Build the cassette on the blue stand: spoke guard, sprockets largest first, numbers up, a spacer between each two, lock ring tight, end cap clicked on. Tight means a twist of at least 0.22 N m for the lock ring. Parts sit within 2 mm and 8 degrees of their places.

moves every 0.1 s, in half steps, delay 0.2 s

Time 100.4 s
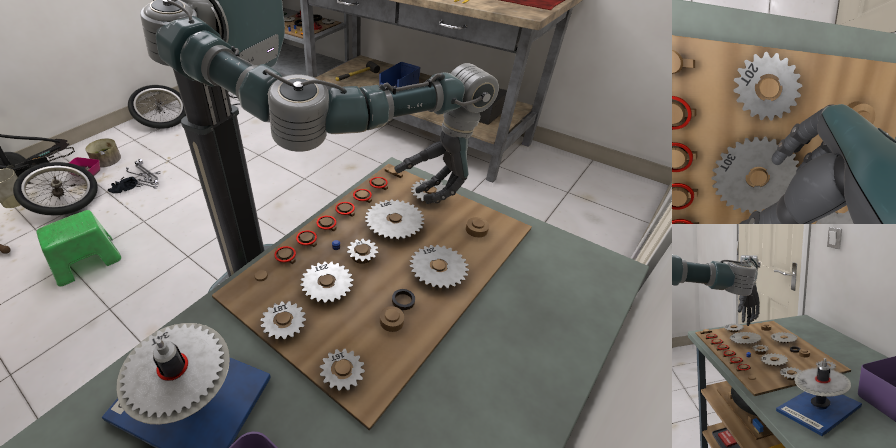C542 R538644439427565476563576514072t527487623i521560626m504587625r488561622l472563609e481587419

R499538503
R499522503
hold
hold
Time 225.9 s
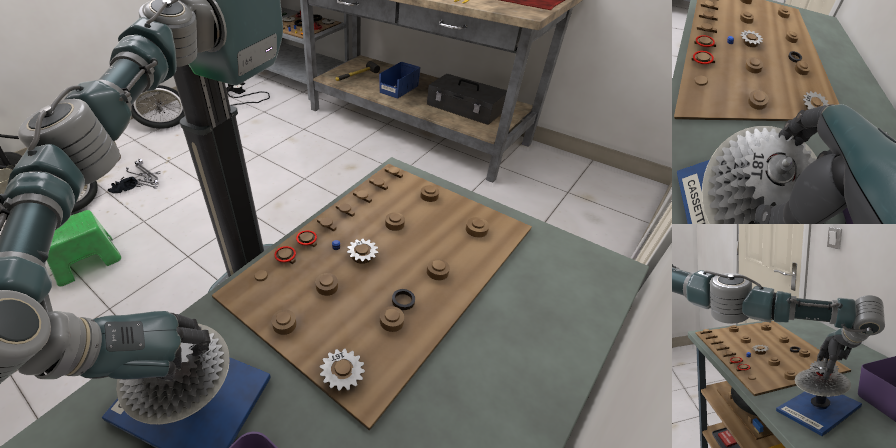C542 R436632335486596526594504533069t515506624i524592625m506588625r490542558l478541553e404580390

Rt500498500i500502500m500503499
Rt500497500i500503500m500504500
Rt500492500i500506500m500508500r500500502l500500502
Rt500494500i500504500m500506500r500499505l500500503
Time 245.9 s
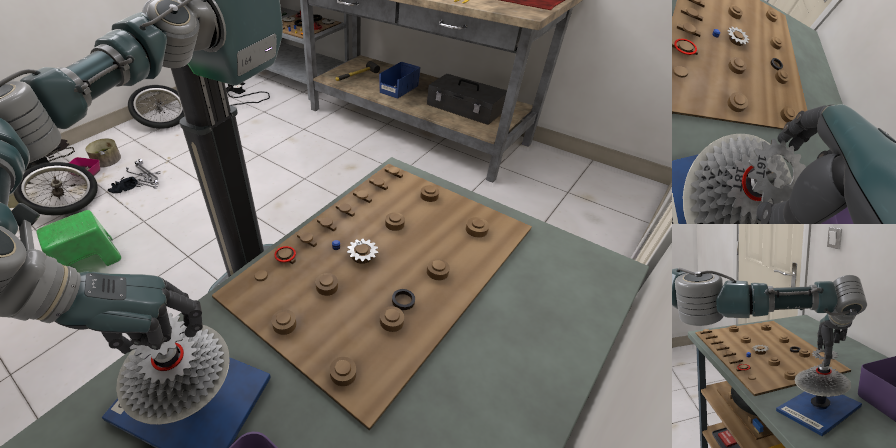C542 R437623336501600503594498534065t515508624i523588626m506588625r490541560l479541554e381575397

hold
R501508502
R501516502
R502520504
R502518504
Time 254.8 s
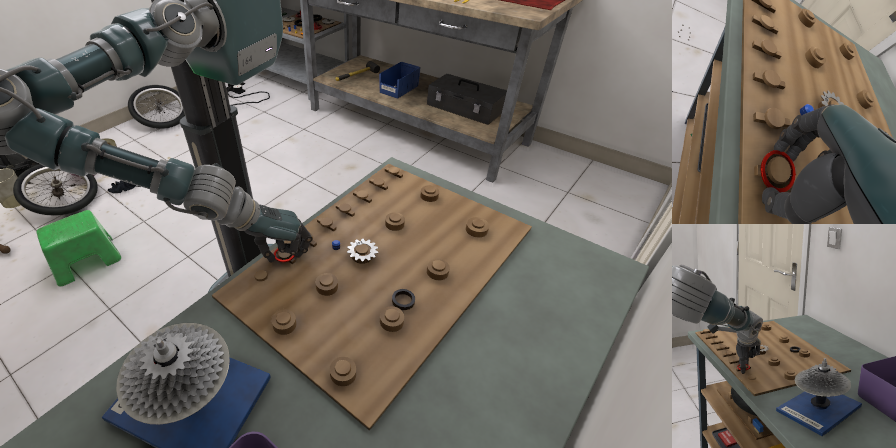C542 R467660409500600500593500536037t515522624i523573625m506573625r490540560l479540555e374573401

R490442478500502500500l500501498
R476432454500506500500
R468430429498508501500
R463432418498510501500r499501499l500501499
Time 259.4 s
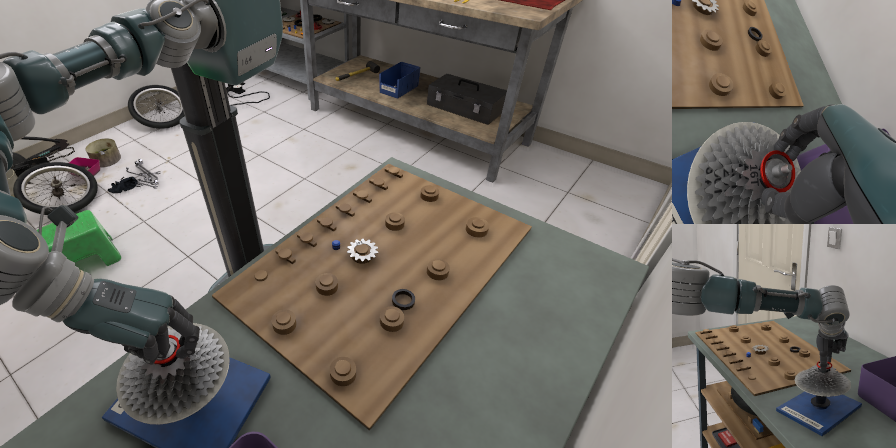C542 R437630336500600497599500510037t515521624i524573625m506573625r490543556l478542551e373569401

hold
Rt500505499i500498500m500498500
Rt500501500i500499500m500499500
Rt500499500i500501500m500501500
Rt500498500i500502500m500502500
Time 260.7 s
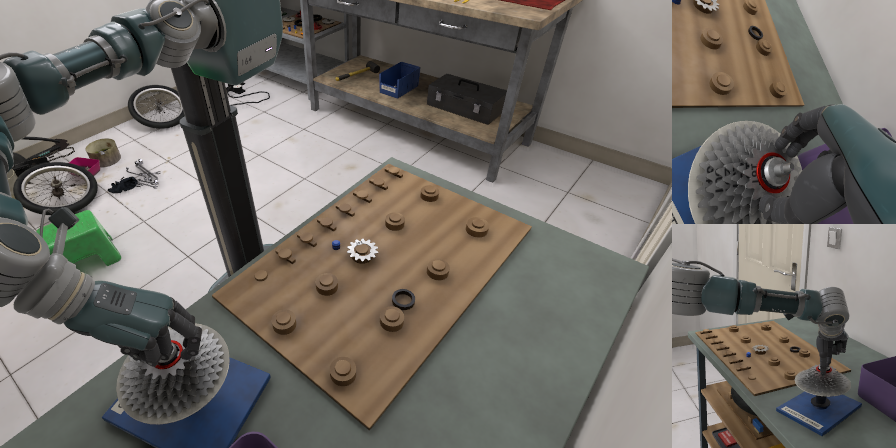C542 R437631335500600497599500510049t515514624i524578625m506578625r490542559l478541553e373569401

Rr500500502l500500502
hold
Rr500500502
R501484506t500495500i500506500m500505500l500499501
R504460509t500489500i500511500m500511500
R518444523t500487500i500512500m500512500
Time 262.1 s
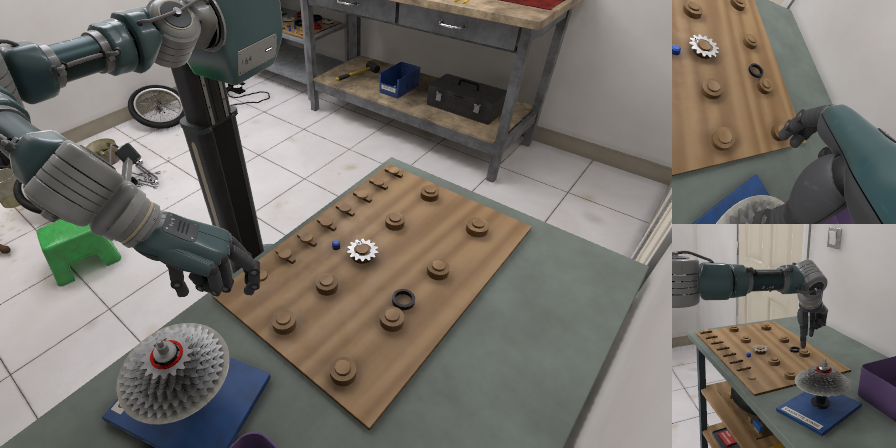C542 R456621355500600498600501508077t515500624i524592625m506592625r490541566l478539560e369565404

R569542575
R569544574500502500500
R567544574502504499500
R569542574501504497500
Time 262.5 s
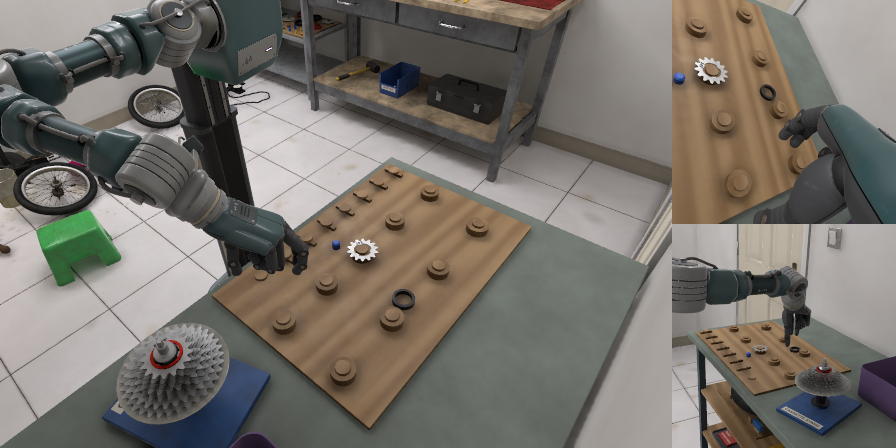C542 R470629371500600498600500507077t515500624i524592625m506592625r490541566l478539560e373569401

R567542574
R569544574500504500500e550546480
R569544574
R569542574
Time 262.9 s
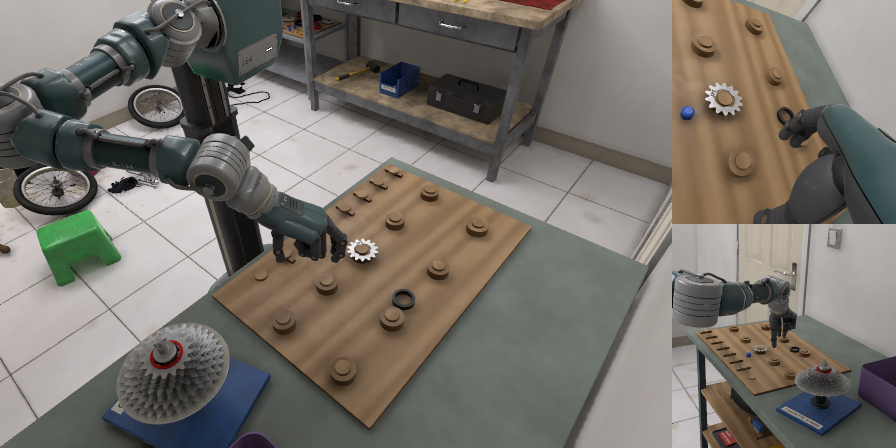C542 R483637384501600499600499505077t515500624i524592625m506592625r490541566l478539560e381578397

R567542574502502499500
R559538567501504497500
R547530553
R530520535
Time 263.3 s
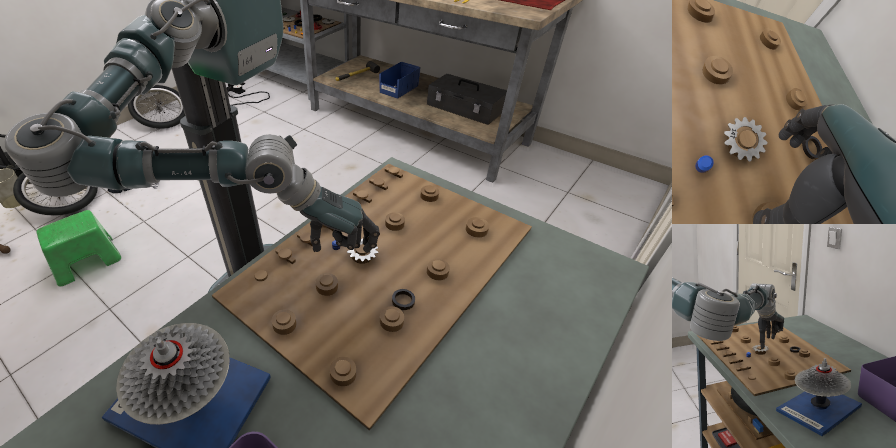C542 R499647401500600500600500503077t515500624i524592625m506592625r490541566l478539560e393589394

R513508518
hold
R499498503
hold
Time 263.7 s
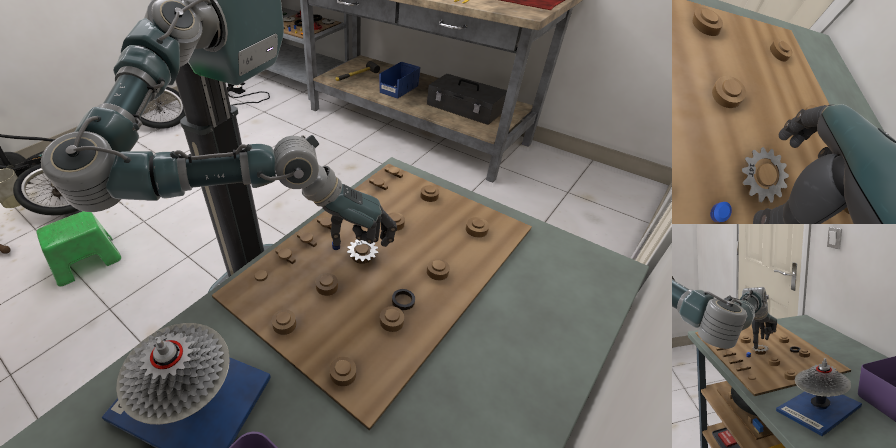C542 R506652409501600500600499502077t515500624i524592625m506592625r490541566l478539560e401596394

hold
R502514504501500502500
R504530505
R504536503501500502500
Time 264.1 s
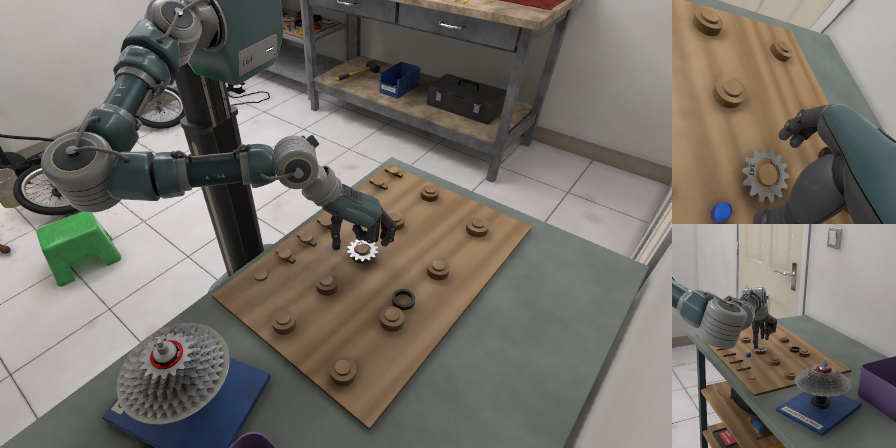C542 R506652409501600500600499502077t515500624i524592625m506592625r490541566l478539560e401596394

R501528502
R499514503
hold
hold
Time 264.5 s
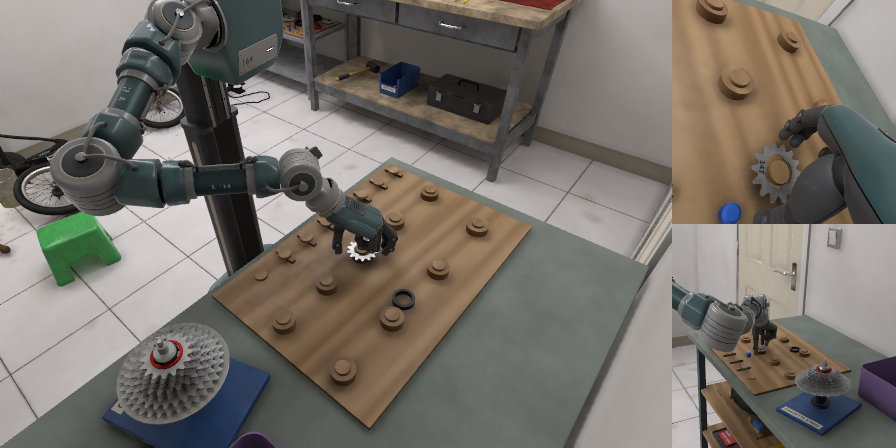C542 R507659409500600501600500502077t515500624i524592625m506592625r490541566l478539560e402599395

Rt500502500i500496500m500497500
R499500503t500508500i500491500m500492500
Rt500512500i500488500m500488500
Rt500511500i500494500m500495500
Rt500504500i500496500m500495500
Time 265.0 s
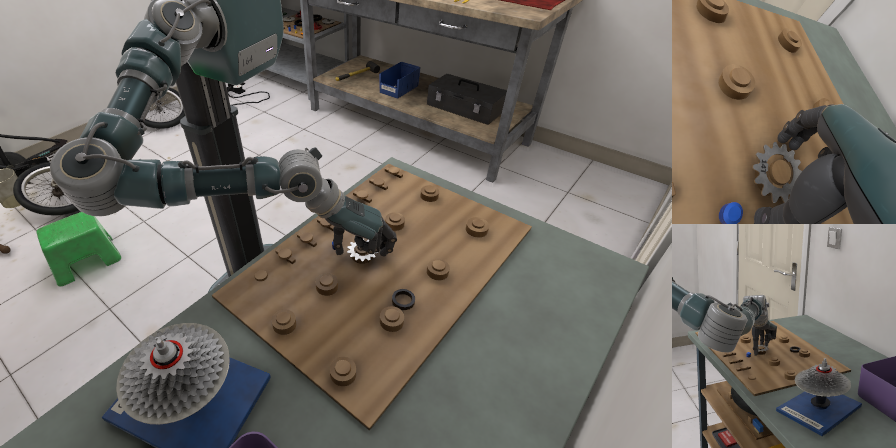C542 R507659409500600500600500502067t515505625i524586625m506587625r490541566l478539560e402599395

Rt500501500i500498500m500499500r500500499
Rt500503500i499496500m500496499r500500497l501501498
Rt500505500i499497500m500498499
Rt500506500m500497500r500500497l501500497
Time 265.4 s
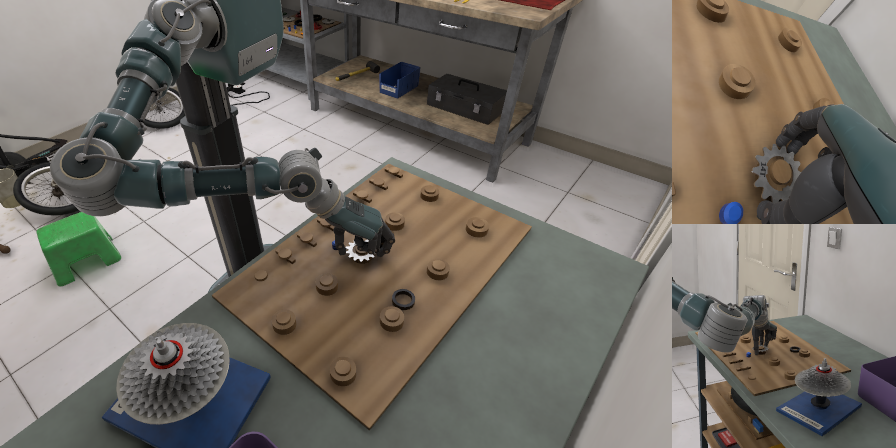C542 R507659409500600500600500502059t515509625i524582625m506583625r490541566l478539560e402599395

Ri500497500r500500497l500500497
Rt501506500r500500497
R499494503r500500497l500500498
R496476500
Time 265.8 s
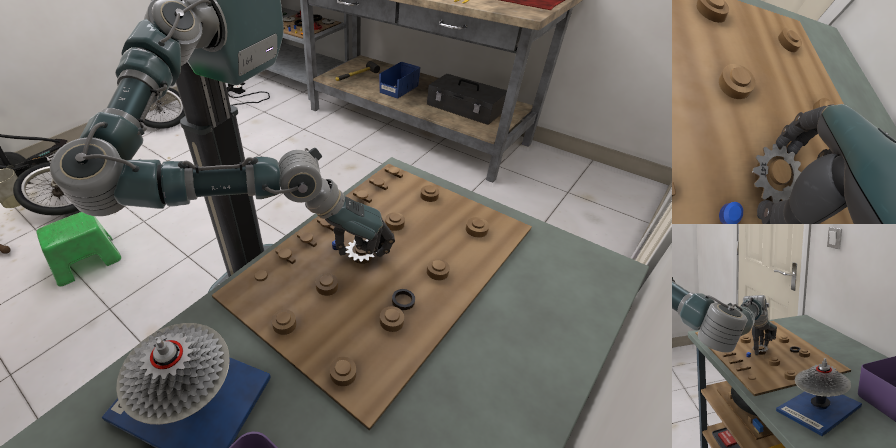C542 R507659409500600500600500502057t515509625i524581625m506582626r490541562l479539556e402599395

R489456492r500501498l500501498
R471442472500496500500
R450440451500494500500
R435444438500492500500
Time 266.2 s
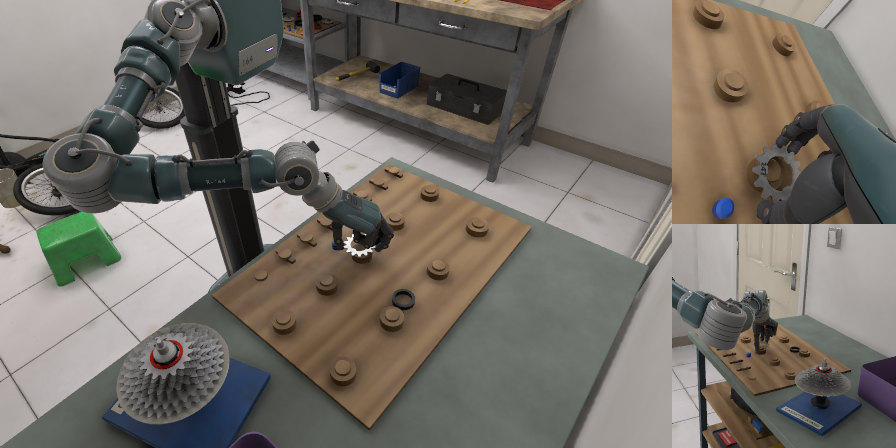C542 R506655408500600500600500502057t515509625i524581625m506582626r490541559l479540554e401597394

R430450434500492500500
R429454430500492500500
R431456429500490500500
R431456429500490500500
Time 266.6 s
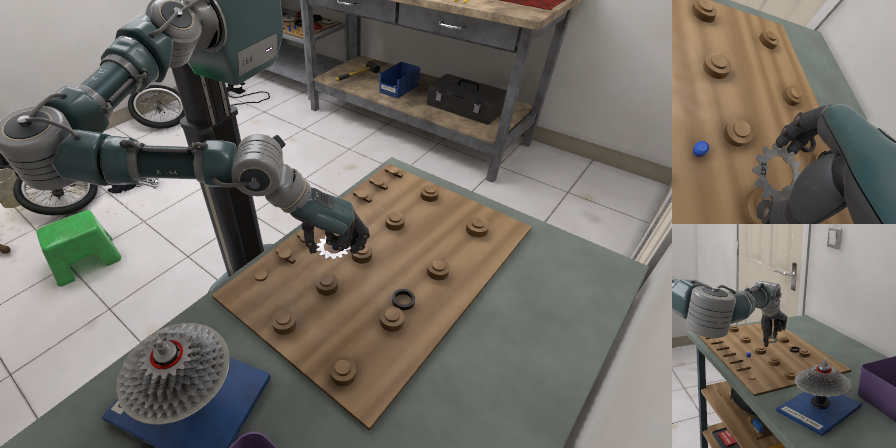C542 R492642394500600500600500507057t515509625i524581625m506582626r490541559l478540553e388585395

R431456429500490500500
R430454432500490500500
R430454432500490500500
R429454430500490500500
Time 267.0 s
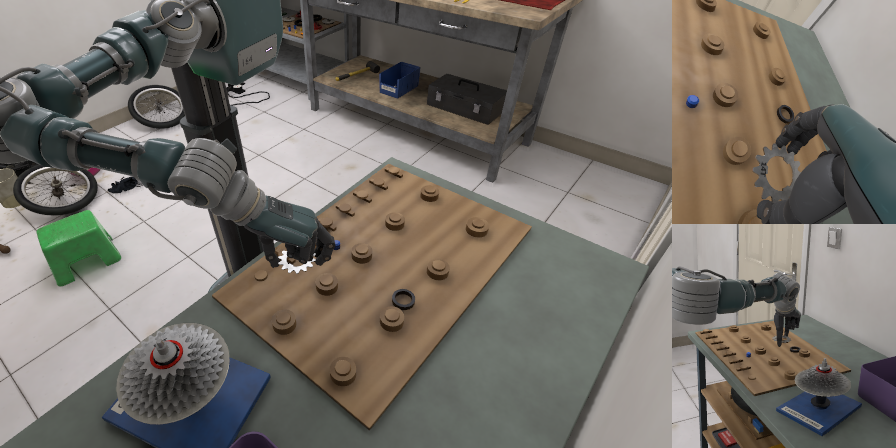C542 R477633378501600500599499514057t515509625i524581625m506582626r490541559l478540553e378575398

R429456430500490500500
R429460430498490501500
R428466428498490501500
R426474424498492501500
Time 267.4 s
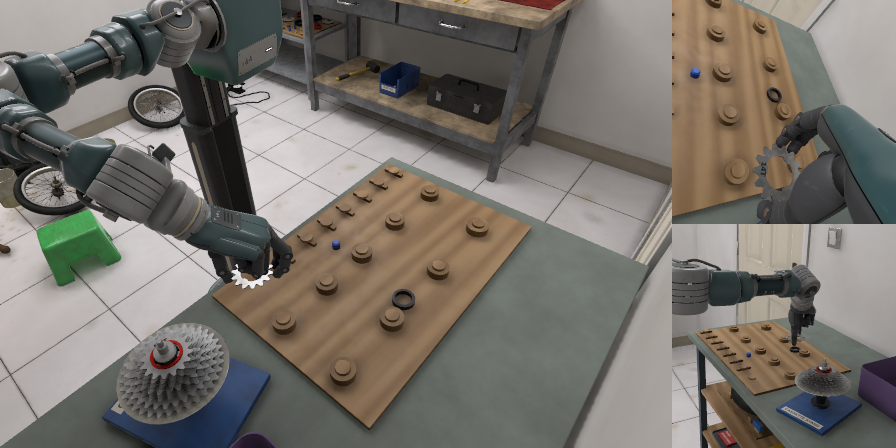C542 R462624363501600501598499521057t515509625i524581625m506582626r490541559l478540553e373569401

R426482424501492502500
R427494426501492502500t499506500
R431506431498492501500
R447520450
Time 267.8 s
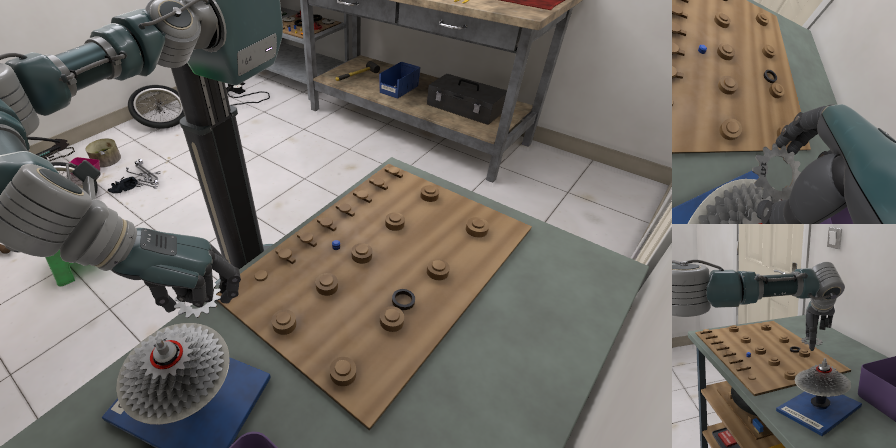C542 R447619346500600501596499527057t515509625i524581625m506582626r490541559l478540553e374570401

R468528471
R487522491
hold
hold
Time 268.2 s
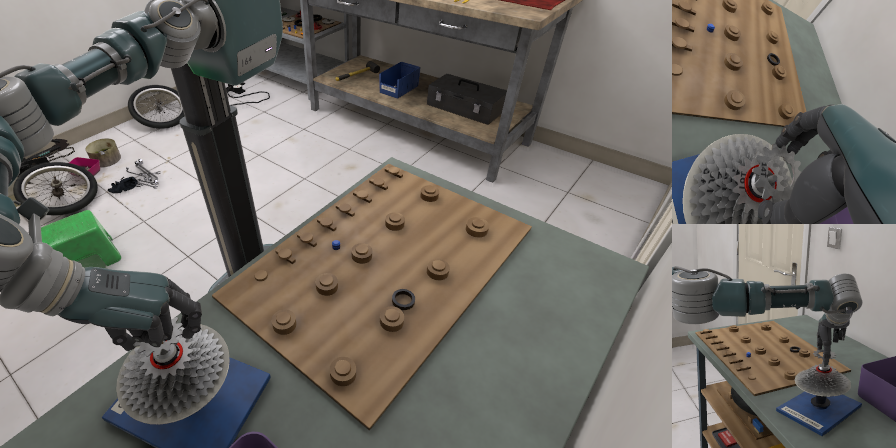C542 R437624336500600500596500530057t514510625i524581625m506582626r490541559l478540553e378574398

Rt501506500i500496500m500497500
R499498503t501505499i500495499m500496499
R498504501499500503500
R498510501499502507500i500496500r500500501
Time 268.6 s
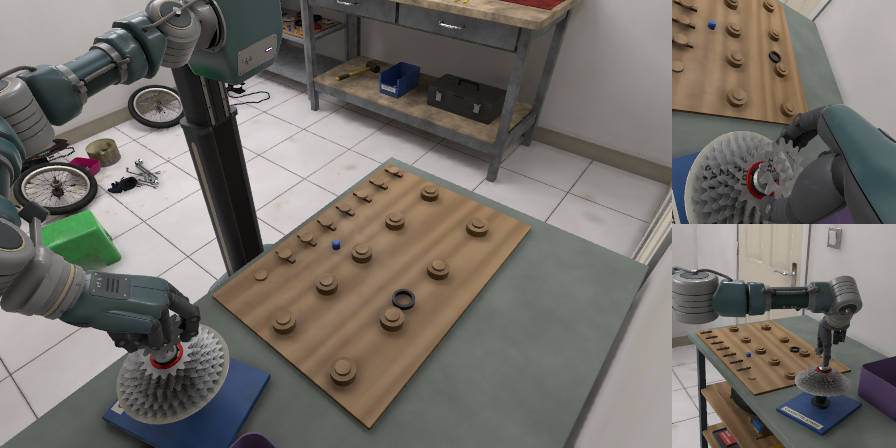C542 R437624336500600500596500530050t514514625i524579625m506579625r490541559l478540553e378574398

R499514503498504510500t500502500i500498500m500499500l500500501
R500514504497504508500r500500502l500500502
R500516504499502507500t500501500i499499500r500500502
R500518504500502504500t501501500m500501500r500499503l501499502
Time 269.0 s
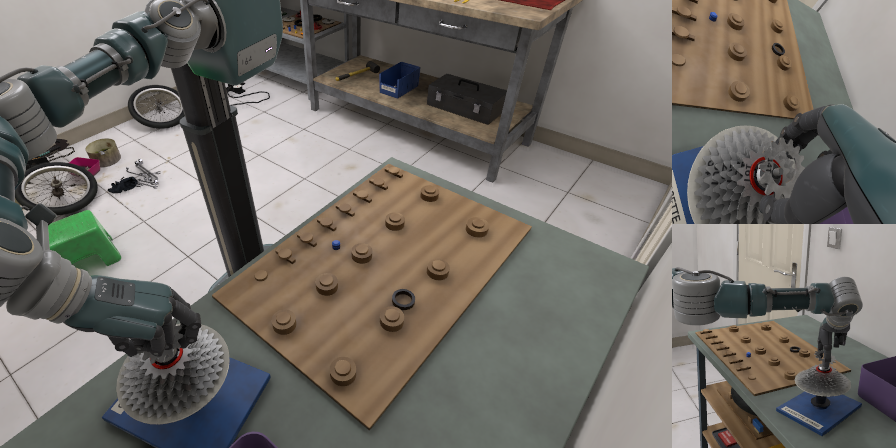C542 R437626336496600500596504528048t514514624i524577625m506576625r490541559l478540554e379575398

R502512504l501499502
Ri500499500r500500502
Rt500501500l500500502
Rr500500501
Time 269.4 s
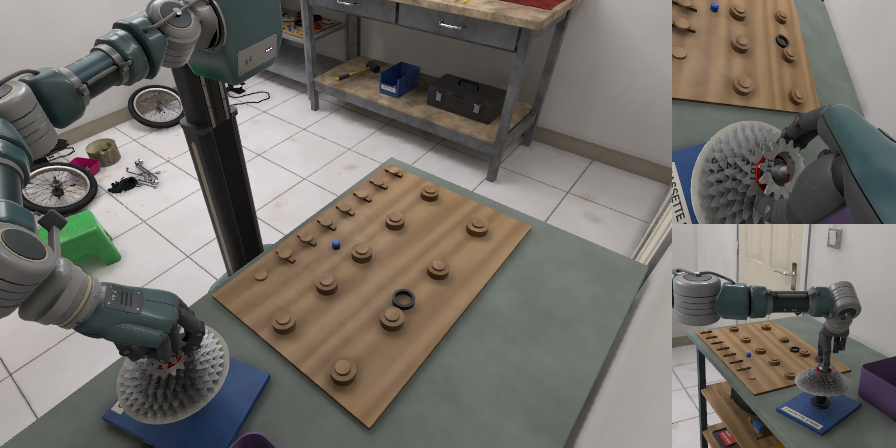C542 R437630336492600499596508527049t515513624i523577625m506577625r491540563l479539557e379576398

R499498503498500501500
R499498503494500501500r500500501
R498498505487500502500
R496498506486500502500
R498498505486500502500
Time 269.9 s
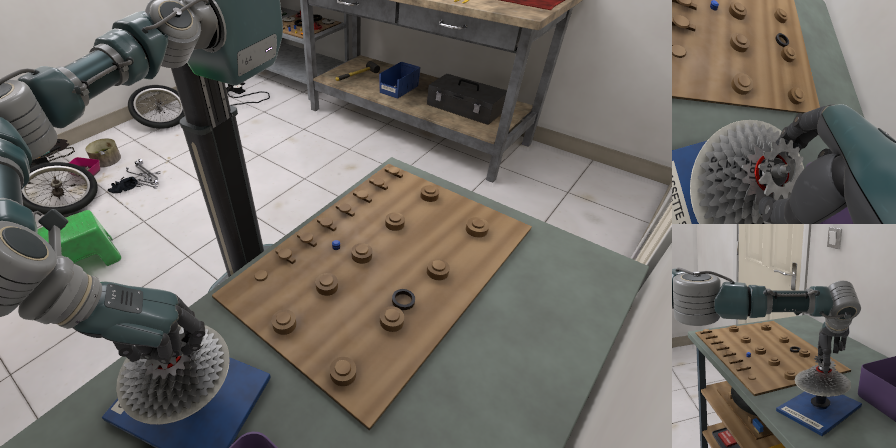C542 R437630335492600497596509527050t515513624i524577625m506577625r491541564l479539558e379575398

R500500504486500502500t500501500
R500500504485500501500
R498498505487500500500
R498498505487500502500
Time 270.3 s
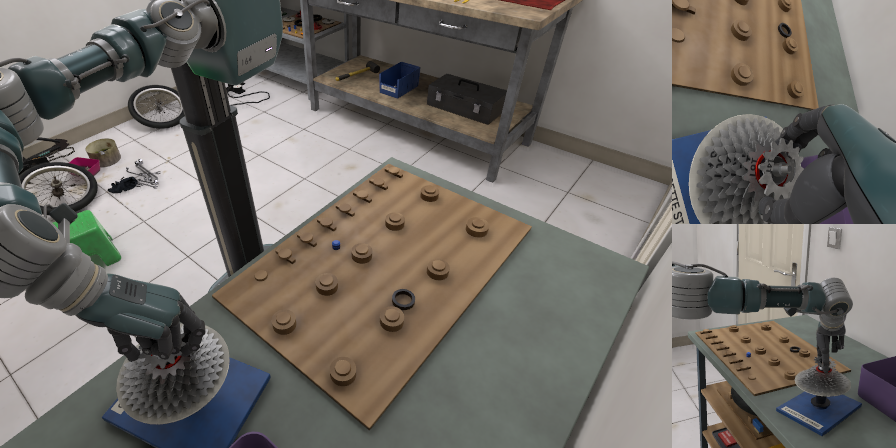C542 R436630335490599487596513526050t515513624i524577625m506577625r491541564l479540558e375571400

R498498505486500502500
R500500504486500502500
R498500505485500501500
R498500505487500502500e488494508
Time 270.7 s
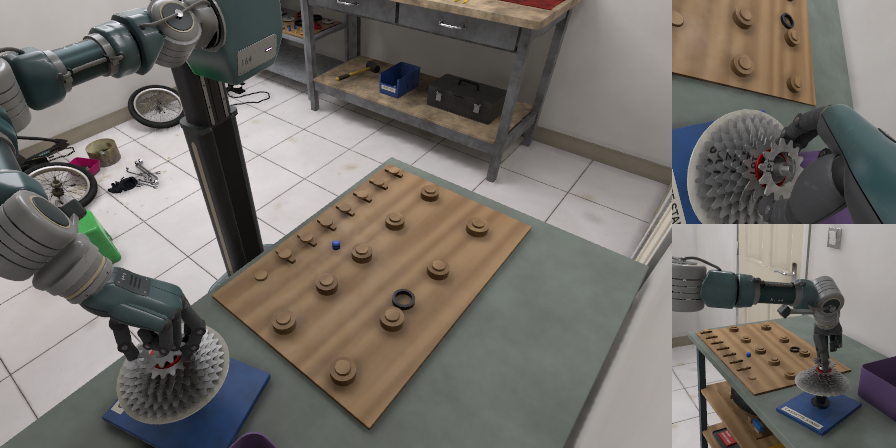C542 R436630335489597477596516525050t515513624i524577625m506577625r491541564l479540558e371567402

R497500504492500502500
hold
hold
hold
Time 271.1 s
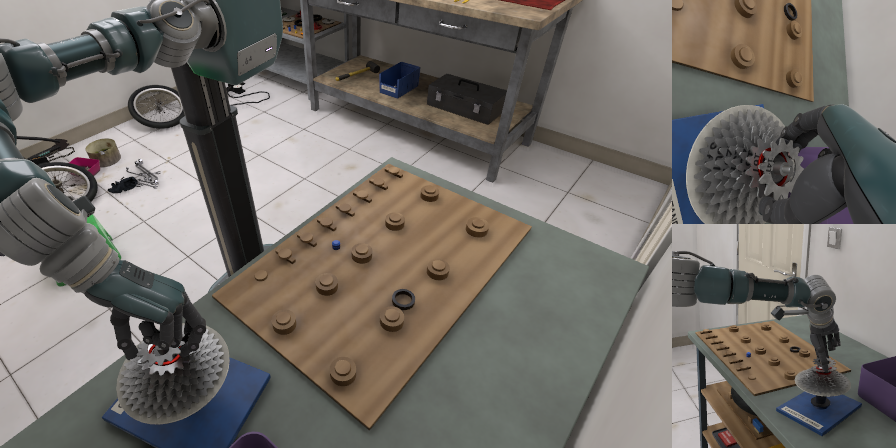C542 R436629336488594469595519523050t515513624i524578625m506577625r491541564l479540558e369565404

hold
hold
hold
R498498501
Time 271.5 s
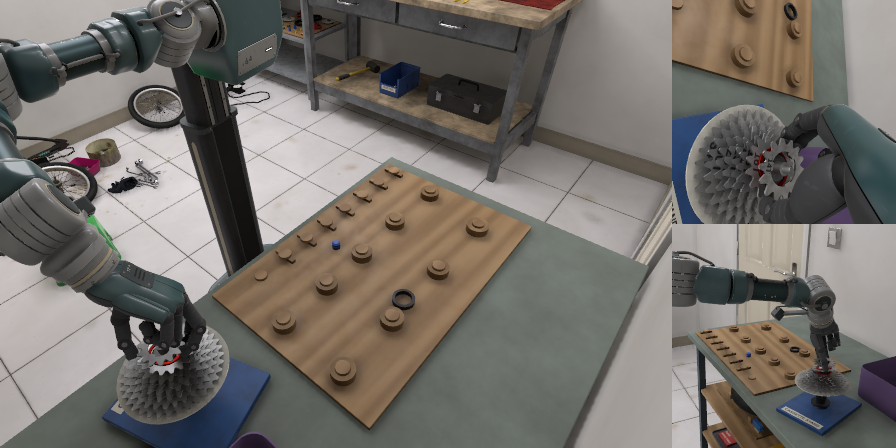C542 R436629336489594469595519523050t515513624i524578625m506577625r491541564l479540558e369565404

hold
hold
R501498502
hold
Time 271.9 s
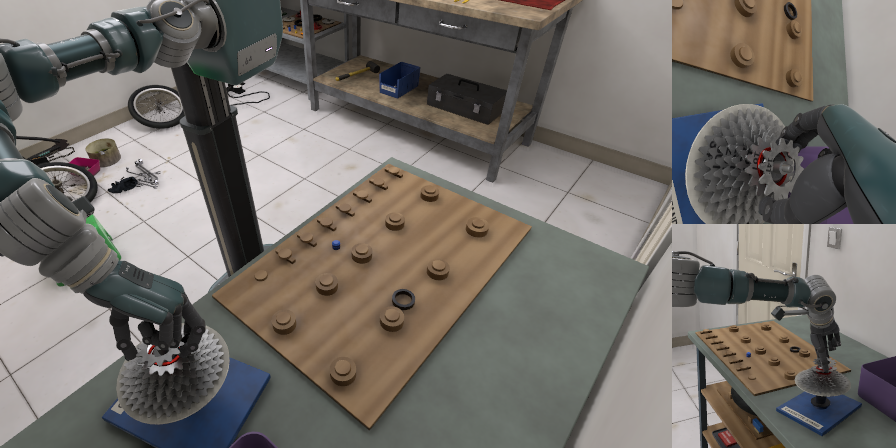C542 R436629335488594469595519523050t515513624i524578625m506577625r491541564l479540558e369565404

R499498503
hold
hold
hold
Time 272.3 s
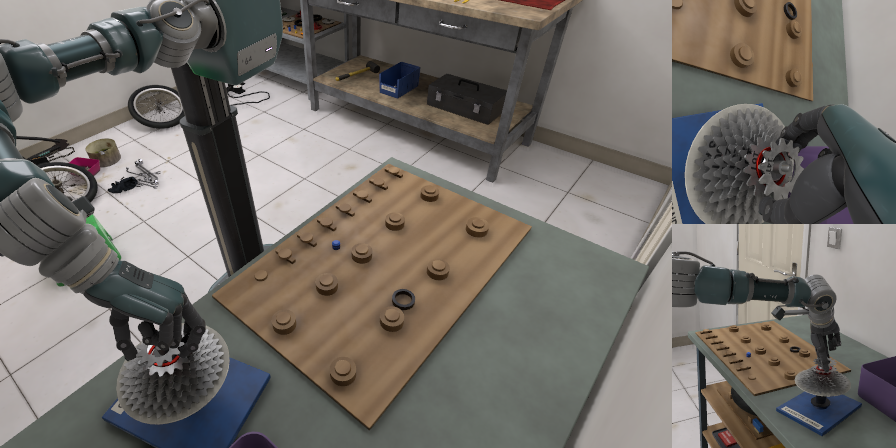C542 R436629335488594469595519523050t515513624i524578625m506577625r491541564l479540558e369565404

hold
hold
Rt500501500i500499500
Rt500499500i500501500
Rm500501500
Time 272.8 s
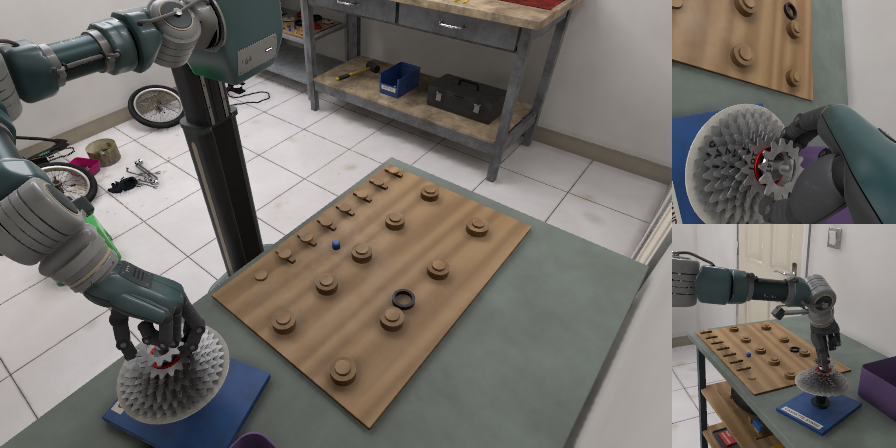C542 R436629335488594469595519523050t515513624i524578625m506577625r491541564l479540558e369565404

Rt500498500i500503500m500503500
Rt500497500i500503500m500503500
Rt500495500i500507500m500506500
Rt500493500i500512500m500509500r500500501l500500501
Rt500495500i501513500
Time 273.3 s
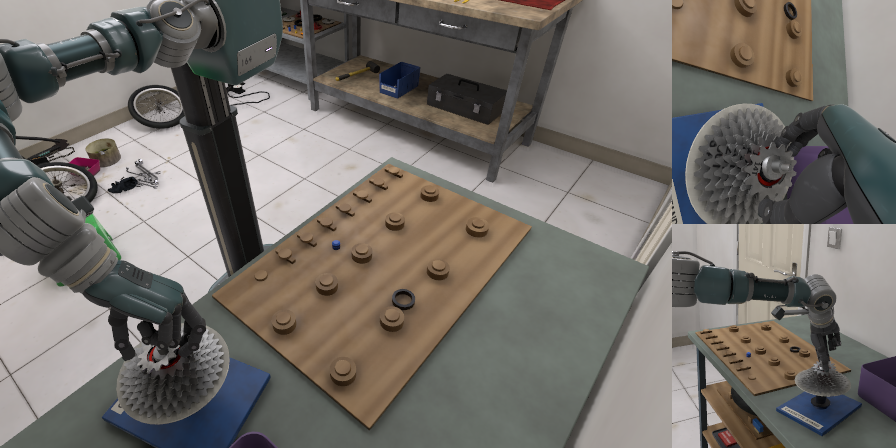C542 R436629335488594469595519523054t515511624i523579625m506579625r491541564l479540558e369565404

Ri501511500
Ri501504500r500499501
Ri500500501
Ri500497500
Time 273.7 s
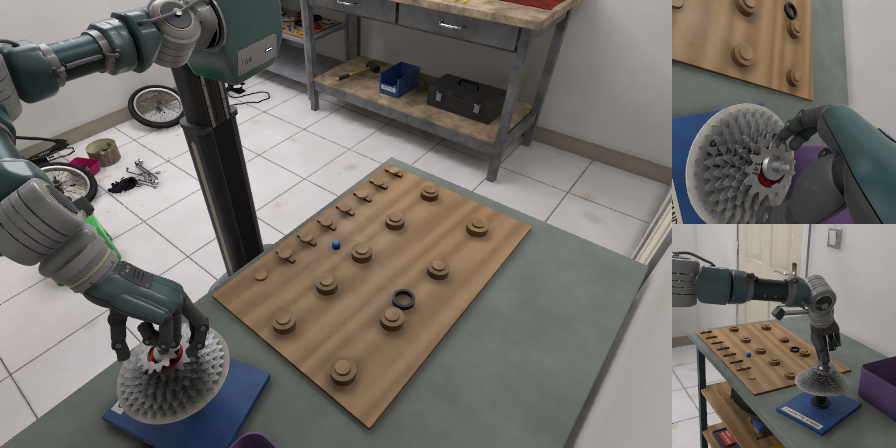C542 R436629335488594469595519523071t515505624i524592625m506588625r491541565l479539559e369565404

Ri500496500
hold
Rt500498500i500501500m500503501
R499498503501500497500t500496500i500504500m500505500
R499496503505500496500m500504500
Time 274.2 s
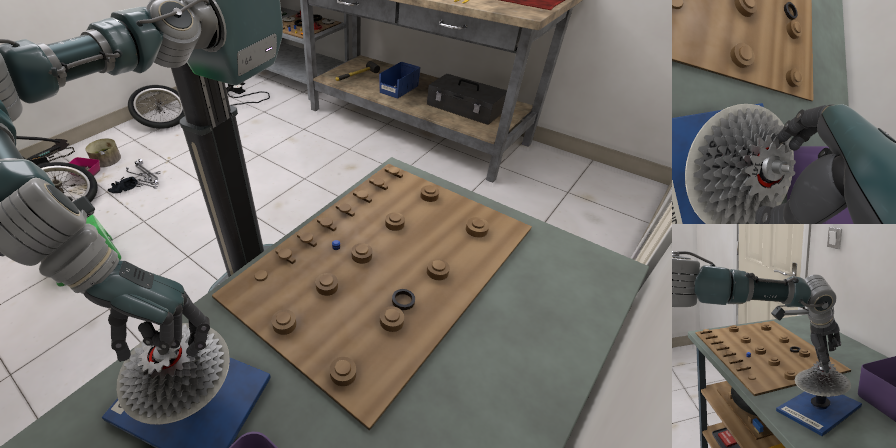C542 R436629335488594469595519523070t515504624i524590625m506588625r491540566l479539559e369565404

R499496503506500495500
R499498503507500497500
R500500504507498497500
R502500504508498494500
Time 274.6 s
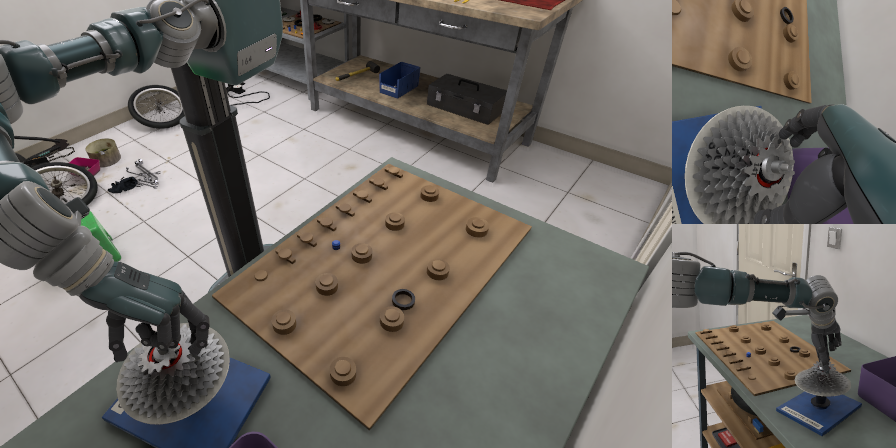C542 R436629335491596472596516524078t514500624i524594625m506593625r491540566l479539559e369565404

R499500503508500494500
R499500503506500495500
R499500503507498497500
R502500504509498496500
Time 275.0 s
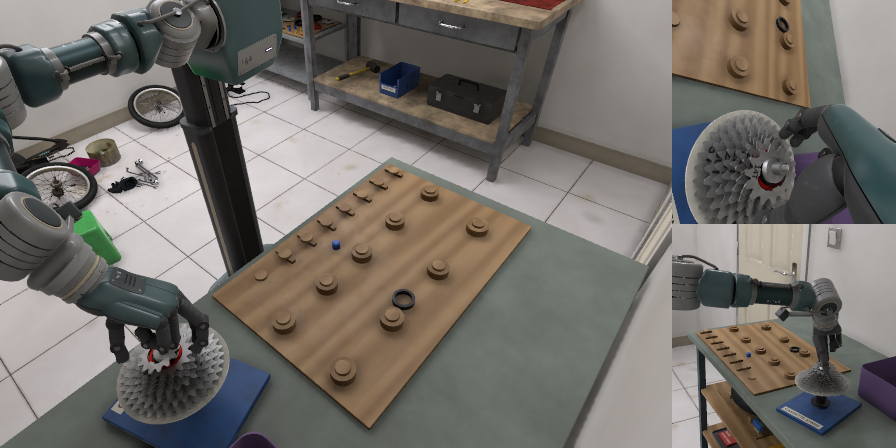C542 R436629335495597478596511525078t514500624i524594625m506593625r491540566l479539559e370567403

R501498502508500494500
R499498503506500495500
R497498504507498497500
R499500503509498496500
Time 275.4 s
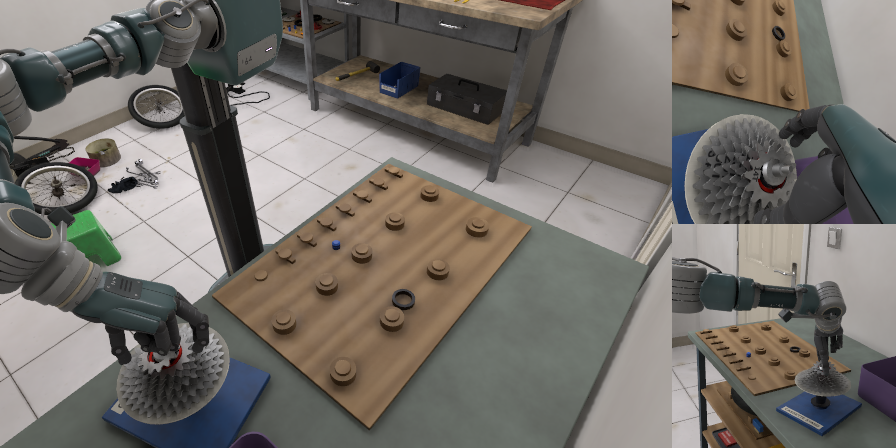C542 R436630335498599484596506526078t514500624i524594625m506593625r491540566l479539559e372568402

R501500502508500494500
R501500502506500495500
R499498503506498495500
R499498503507498497500
